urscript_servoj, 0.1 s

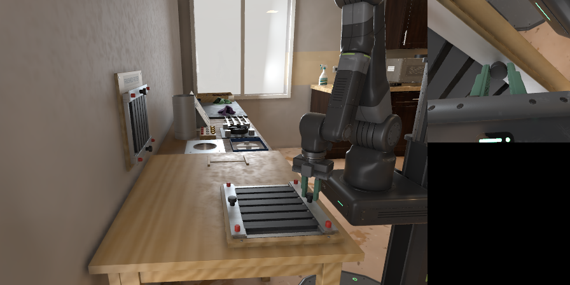R joints -33 30 135 0 14 167, 275 61 51, 0 0 -100, -71 70 0, 26. Torso joints 459. Base. Camera 591 824 464, -2 -96 -29, -100 3 -3
servoj([-0.5714, 0.5264, 2.3645, 0.0008, 0.2515, 2.9201])
rq_move(194)
set_torso([0.459])
set_base([0.000, 0.000, 0.0000])

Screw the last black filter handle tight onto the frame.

servoj([-0.5717, 0.5235, 2.3650, 0.0002, 0.2548, 2.9204])
rq_move(160)
